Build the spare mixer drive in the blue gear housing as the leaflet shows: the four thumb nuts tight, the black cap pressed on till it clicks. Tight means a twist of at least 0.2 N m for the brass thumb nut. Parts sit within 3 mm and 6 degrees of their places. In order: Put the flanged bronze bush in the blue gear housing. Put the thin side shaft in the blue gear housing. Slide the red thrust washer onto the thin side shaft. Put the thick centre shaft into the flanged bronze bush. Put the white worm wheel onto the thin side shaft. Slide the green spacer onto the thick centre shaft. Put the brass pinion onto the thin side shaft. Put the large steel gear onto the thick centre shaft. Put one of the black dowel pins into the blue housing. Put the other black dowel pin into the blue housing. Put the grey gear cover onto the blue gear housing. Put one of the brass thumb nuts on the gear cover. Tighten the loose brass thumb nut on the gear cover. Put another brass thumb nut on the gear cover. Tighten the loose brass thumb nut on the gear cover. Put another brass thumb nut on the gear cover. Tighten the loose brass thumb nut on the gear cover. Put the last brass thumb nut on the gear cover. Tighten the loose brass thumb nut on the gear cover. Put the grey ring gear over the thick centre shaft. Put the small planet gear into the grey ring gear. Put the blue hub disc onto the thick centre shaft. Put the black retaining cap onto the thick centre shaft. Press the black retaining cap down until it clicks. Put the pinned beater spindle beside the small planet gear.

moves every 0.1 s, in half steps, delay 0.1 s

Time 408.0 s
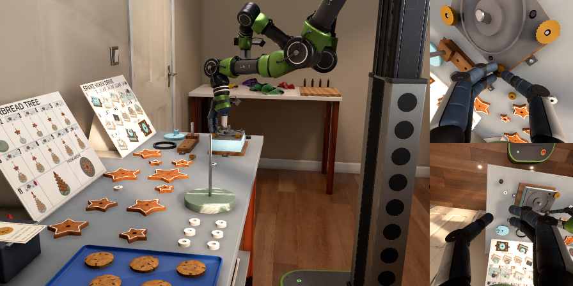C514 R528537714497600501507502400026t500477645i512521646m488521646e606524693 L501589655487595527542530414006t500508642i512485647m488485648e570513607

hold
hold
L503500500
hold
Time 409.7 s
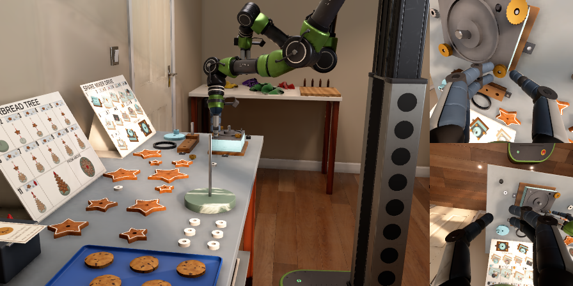C514 R528537715497600501507501400026t500477645i512521646m488521646e606524693 L500589655501596527497527404027t500523645i512479647m488479646e570513608

L498470507468584509500
L501470510467584513500
L504472507469584516500
L504478505476584515500
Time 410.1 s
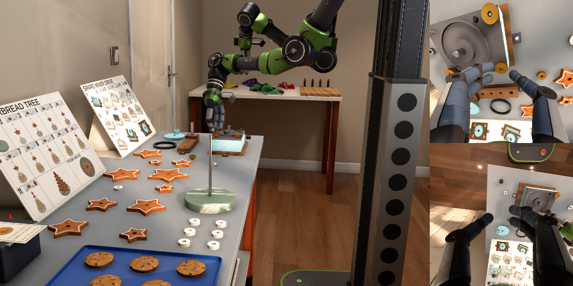C514 R528537715497600501507501400026t500477645i512521646m488521646e606524693 L499585656505599510453511413026t500522645i512479647m488479646e570512611

L504482502485570513500
L502490499491546508500
hold
L502498499
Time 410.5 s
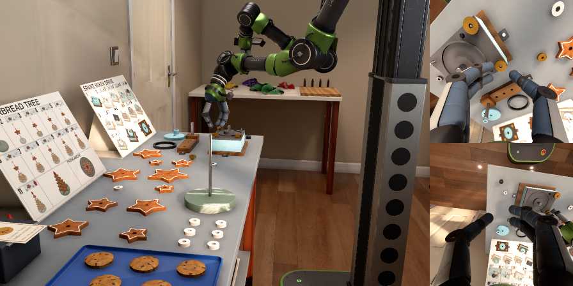C514 R528537715497600501507501400026t500477645i512521646m488521646e606524693 L499582656500600500424500435026t500522645i512479647m488479646e576514610

hold
hold
hold
hold
hold
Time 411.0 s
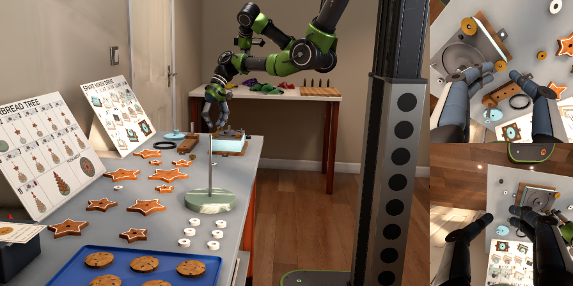C514 R528537715497600501507501400026t500477645i512521646m488521646e606524693 L499582656500600499423500436026t500522645i512479647m488479646e576515610

L503500497
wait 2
R505490503501500502500 L495494491t500504500i500496499m500496500
R511484512503502503500 L487490482500504500500
R521478530503508503500 L470492465500510500500i500497500
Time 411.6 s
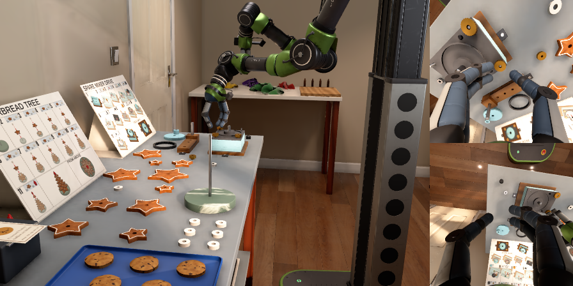C514 R529536715497600502507502400026t500477645i512521646m488521646e606524693 L499582656500600499423500436030t500524645i512477646m488477646e576515610

R532476549504514505500 L455496449501518502500
R543478571504524505500 L438508432501526502500
R552482587504534505500 L427518420501534502500
R557486599504540502500 L425532417500536500500
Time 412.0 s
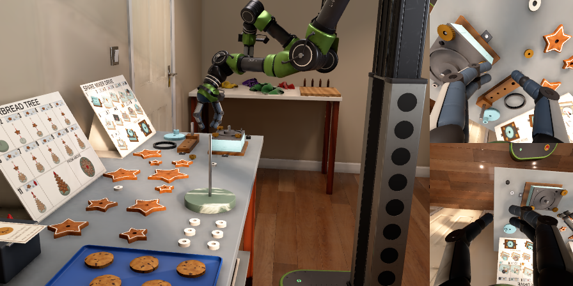C514 R533533724495600503498503400026t500477645i512521646m488521646e608524693 L491582648500600500417500445034t500526645i512475647m488475646e575515607

R560492602503542500500 L429542422500536500500
R556498594502538499500 L446550441501528502500
R548502583500532497500 L464552459501520502500
R537508561499524498500 L483546478
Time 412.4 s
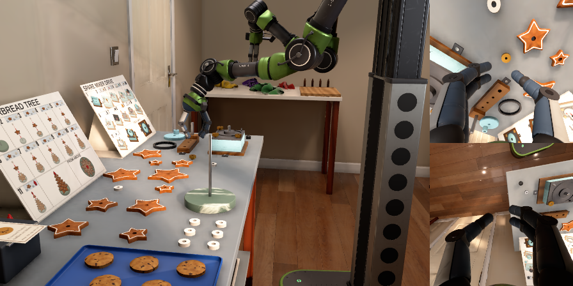C514 R542532740495600505476504403026t500477645i512521646m488521646e608524693 L480589636501600500408501461034t500526645i512475647m488475646e571514602

R527510543497516497500 L495536488
R517508522 L500524494
hold
L502506499
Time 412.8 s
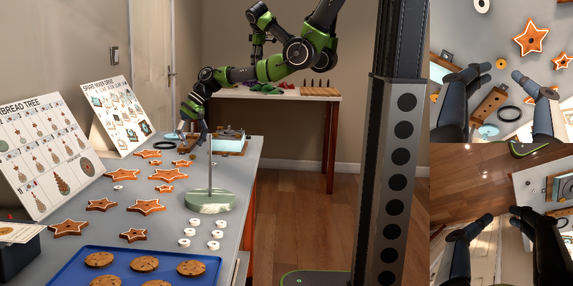C514 R546533747497600504468503405026t500477645i512521646m488521646e607524694 L479595634500600500407500464034t500526645i512475647m488475646e568514602

hold
hold
hold
hold
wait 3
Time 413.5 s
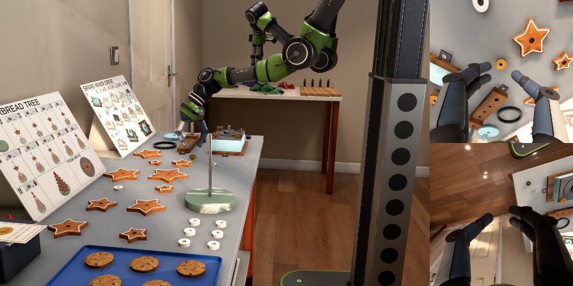C514 R546533747497600504467503406026t500477645i512521646m488521646e607524694 L479596634500600500407500464034t500526645i512475647m488475646e568513602

R502498496
hold
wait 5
L502504499
L502514499
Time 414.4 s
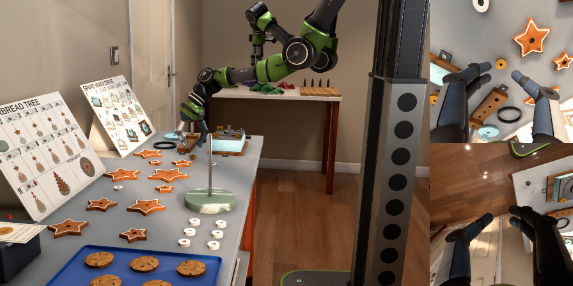C514 R546533747497600504467503406026t500477645i512521646m488521646e607524694 L479596634500600500407500464034t500526645i512475647m488475646e568513602

L502526499
L502536499
L502542499
L502538499
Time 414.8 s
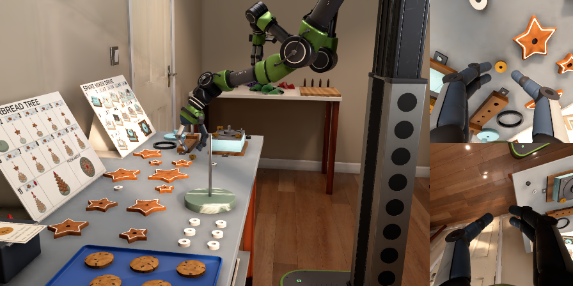C514 R546533747497600504467503406026t500477645i512521646m488521646e607524694 L479600634500600500407500464034t500526645i512475647m488475646e566512603

L502530499
L503522497
L503514497
hold
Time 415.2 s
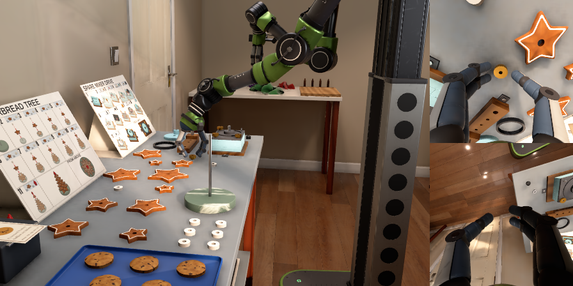C514 R546533747497600504467503406026t500477645i512521646m488521646e607524694 L479606634500600500407500464034t500526645i512475647m488475646e563511605

hold
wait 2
Lt500496500i500505500m500505500
hold
Lt500496500i500505500
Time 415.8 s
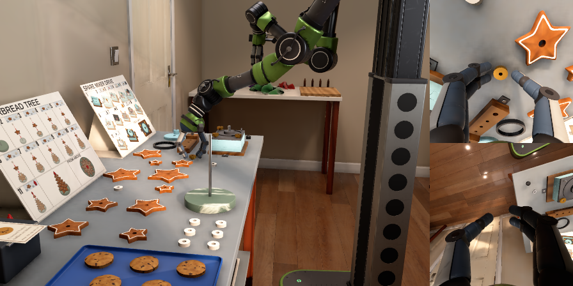C514 R546533747497600504467503406026t500477645i512521646m488521646e607524694 L479607634500600500407500464032t500525645i512476647m488476646e563510605

Lt500496500i500505500m500505500
Lt500496500i500505500
Lt500496500i500505500m500505500
Lt500496500i500505500m500505500
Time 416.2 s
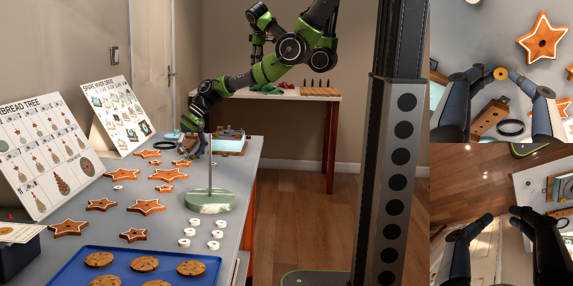C514 R546533747497600504467503406026t500477645i512521646m488521646e607524694 L479607634500600500407500464021t500520645i512483647m488482646e563510605

Lt500499500i500501500m500501500
Lt500497499i500503499m500502499
Lt500493497i500505498m500504498
Lt500491496i500507497m500506497
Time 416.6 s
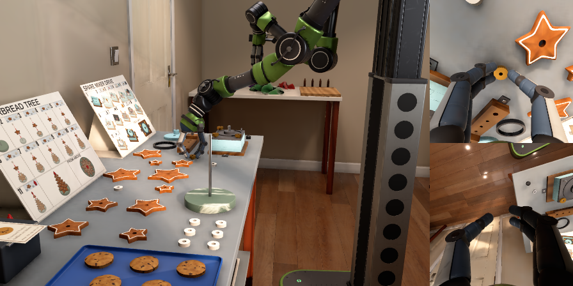C514 R546533747497600504467503406026t500477645i512521646m488521646e607524694 L479607634500600500407500464018t500519646i512484647m488483647e563510605

Lt500492497m500506498
Lm500507498
L502496499
L502492499
